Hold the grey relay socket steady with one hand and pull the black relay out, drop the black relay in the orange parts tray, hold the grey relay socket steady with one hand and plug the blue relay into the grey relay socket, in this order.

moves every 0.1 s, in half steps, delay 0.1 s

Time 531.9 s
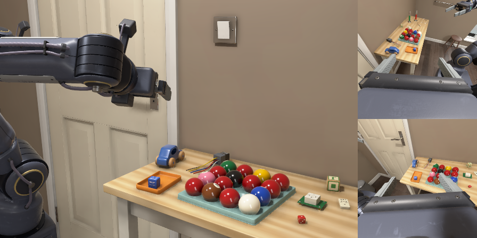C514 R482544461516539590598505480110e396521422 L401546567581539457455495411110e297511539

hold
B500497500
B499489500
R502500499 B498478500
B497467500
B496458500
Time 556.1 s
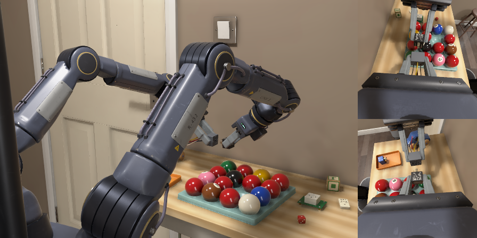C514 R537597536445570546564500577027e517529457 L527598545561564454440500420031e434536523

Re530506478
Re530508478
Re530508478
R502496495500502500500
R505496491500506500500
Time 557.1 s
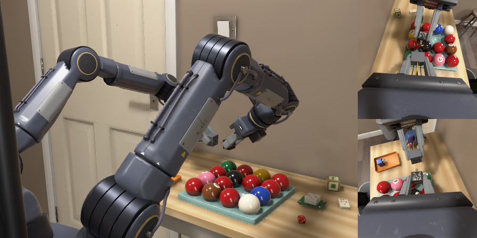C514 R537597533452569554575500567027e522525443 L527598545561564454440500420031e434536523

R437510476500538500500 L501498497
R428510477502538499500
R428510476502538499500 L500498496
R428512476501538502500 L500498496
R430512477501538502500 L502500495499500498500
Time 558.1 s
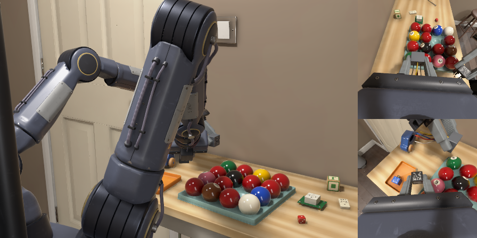C514 R503603521497568573600500504027e505510420 L528598543562563454440500420031e435536523

R431512474502538499500 L501498497
R432512476502538499500
R432512476500538500500 L500498496499500498500
R437512476500536500500
R443510480500532500500
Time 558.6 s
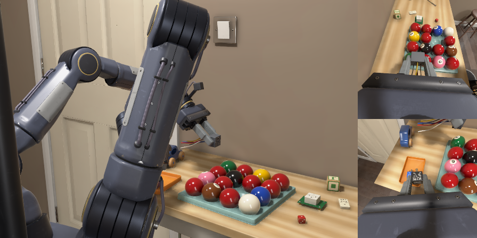C514 R483607514524567570594500467027e499510432 L529598543562563453440500420031e435536522

R456506485502524499500
R473504488502516499500
R486502493500508500500
R495500498
hold
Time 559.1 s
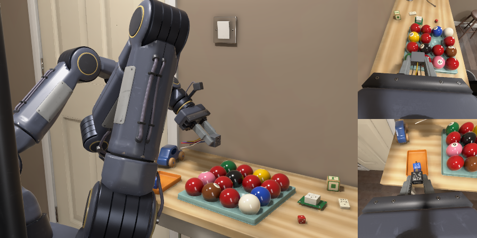C514 R475609511535567565588500452027e493511439 L529598543562563453440500420031e435536522

R499498498
hold
R502500505
R508502518502502499500
R522506538
R533510560504504498500
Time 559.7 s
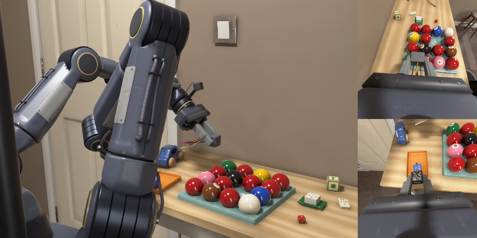C514 R477610516536567565587500451027e494512442 L529598543562563453440500420031e435536522

R541514571504504498500
R541518576504504498500
R537524567504502498500
R532534556504502498500
R522540538
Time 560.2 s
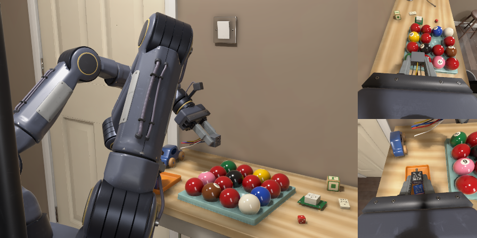C514 R488616533539565565586500449027e496518455 L529598543562563453440500420031e435536522

R513542523
R506532508
R503522501
R499510498
hold
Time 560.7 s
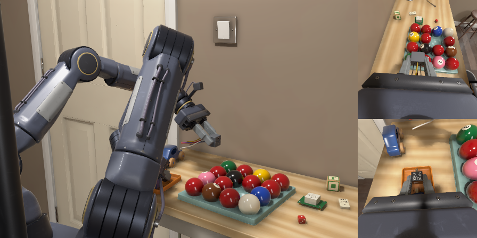C514 R490624537539564566586500449027e497523462 L529598543562563453440500420031e435536522

hold
R497498499500500500518
hold
hold
hold
hold
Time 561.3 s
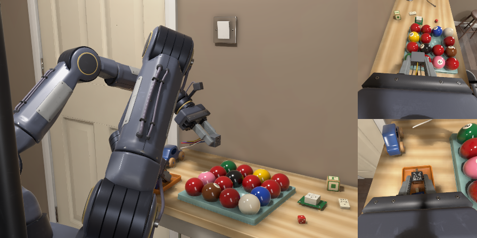C514 R489624537539564566586500449044e497523462 L529598543562563453440500420031e435536522

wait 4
R499496498
R498492496
R497482493
R494466487
R487458477500498500500
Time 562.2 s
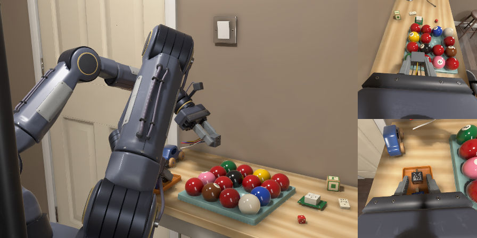C514 R489622536539564566586500449045e496522461 L529598543562563453440500420031e435536522

R482460464498494501500
R473470451496488502500
R469482441496484502500
R471492445496484502500
R478496457498488501500
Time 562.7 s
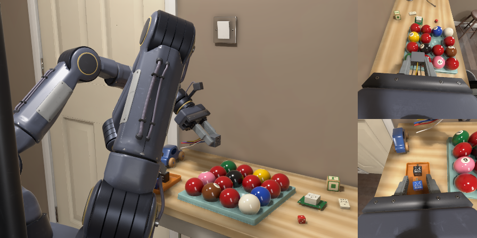C514 R483614525532566568590500457045e497514446 L529598543562563453440500420031e435536522

R487498475498492501500
hold
hold
hold
hold
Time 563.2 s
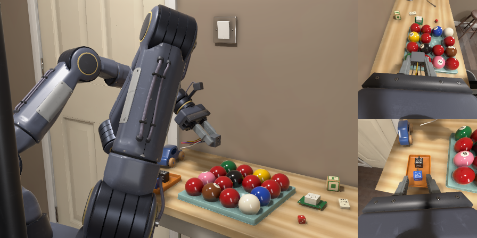C514 R481613521529567568592500461045e497513444 L529598543562563453440500420031e435536522

R501506502
R503516507500502500500
R507530515
R506538517
R506536517
R506530513
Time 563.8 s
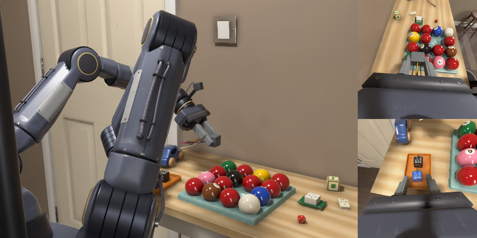C514 R482619523529567568592500460045e498517451 L529598543562563453440500420031e435536522

R503520507
R502510504
hold
hold
hold
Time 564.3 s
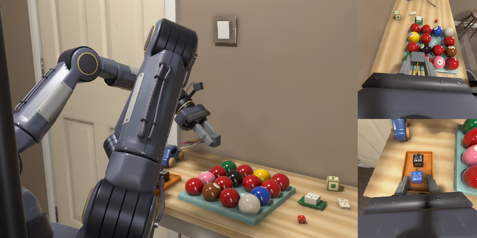C514 R483624526529567568592500460045e498520456 L529598543562563453440500420031e435536522

R499498498500500500460
R499498498500500500460
R499498498500500500460
R499498498500500500460
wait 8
R499492498502498499500
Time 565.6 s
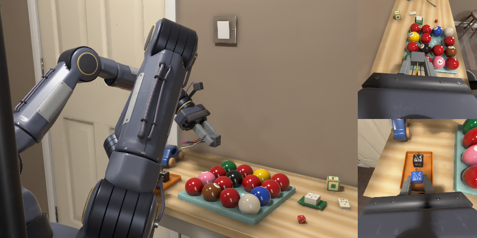C514 R483624526529567568592500460027e498520456 L529598543562563453440500420031e435536522

R501482497502492499500
R503466497500486500500
R508454494500480500500
R518444485500472500500
R530440478500468500500
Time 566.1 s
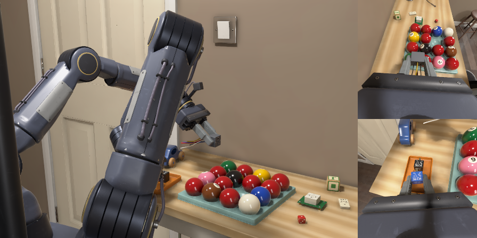C514 R484616525521567571596500471027e501516448 L529598543562563453440500420031e435536522

R542442472500466500500
R550450471500464500500
R561458475500464500500
R565468484500464500500
R574478493500464500500
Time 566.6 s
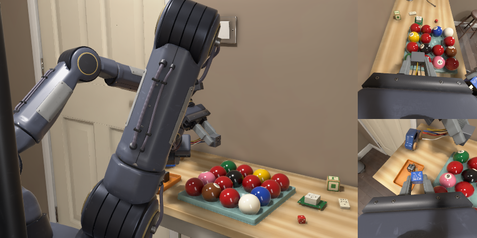C514 R499603518495567574600500506027e507511417 L529598543562563453440500420031e435536522

R579486500500464500500e522510495
R584490506500464500500e524512515
R581490510500464500500
R585494508499464498500 L499498498
R581492510500464500500
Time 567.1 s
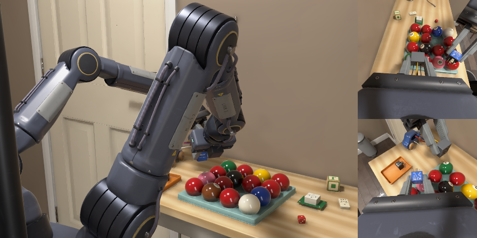C514 R519600519474567570594500535027e513513418 L529598543562563453440500420031e435536522

R576490518500464500500
R572488529500464500500
R559486539500464500500
R550486548500464500500
R527490549500468500500
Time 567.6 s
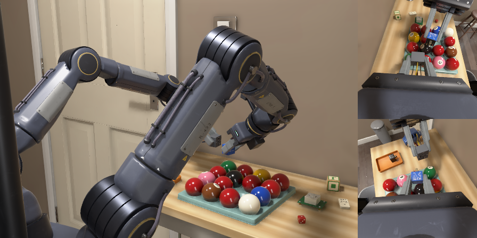C514 R538598526453567557577500563027e525523432 L529598543562563453440500420031e435536522

R505494546500470500500
R486496537502476499500
R479500527502482499500
R481500515500490500500
R486500508500494500500
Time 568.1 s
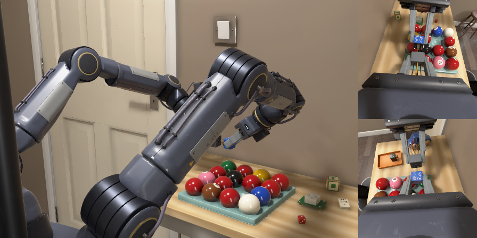C514 R538597536442567545561500579027e531534446 L529598543562563453440500420031e435536522

hold
hold
hold
R496496500
R493496503
R489496505
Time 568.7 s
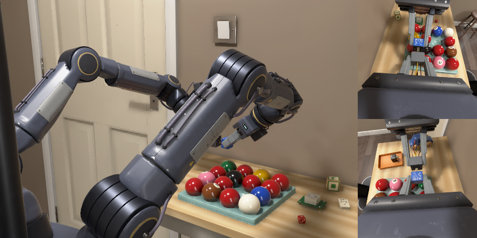C514 R536597537441567544560500580027e530534448 L529598543562563453440500420031e435536522

R491498504
R491498504 L499498498
R491498504 L500498496
R489498505 L504498494
R485498507501498502500 L505498491499500498500
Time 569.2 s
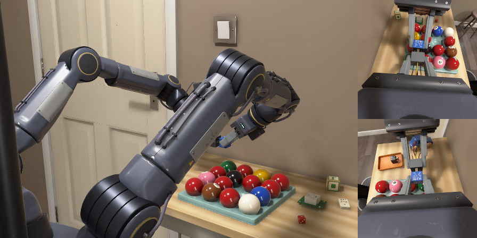C514 R535597538441568544560500580027e530534448 L529598543562563454440500420031e435536522

L507498490
hold
R486498504503500501500
hold
hold
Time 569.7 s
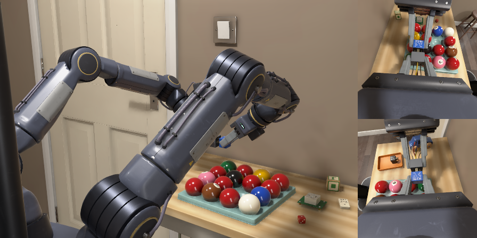C514 R535597538441568545561500580027e530534448 L529598543562563454440500420031e435536522

R492498501 L503496492
R495498498 L502496495
R497500499 L500498496500500500500
R497502499
hold
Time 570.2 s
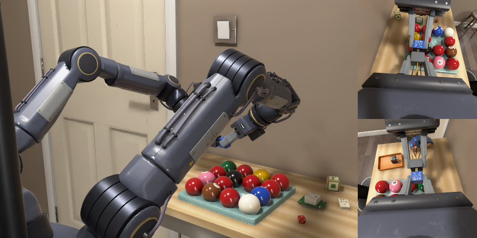C514 R535598538441567545560500580027e530534448 L529598543562563454440500420031e435536522

R496502500
L499498498
hold
R496500500 L501496497
R493500503 L502496495
R489500505 L504496494
R487500506
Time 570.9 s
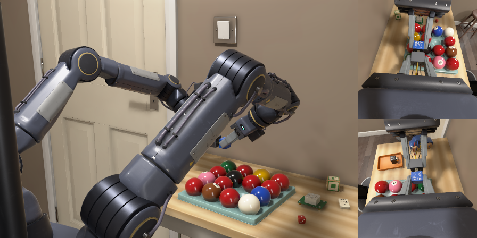C514 R535598538441567545560500580027e530534448 L529598543562563454440500420031e435536522

L505496491
L505496491
hold
hold
R484498507 L508496490497502497500
R479498512501498502500 L513496485
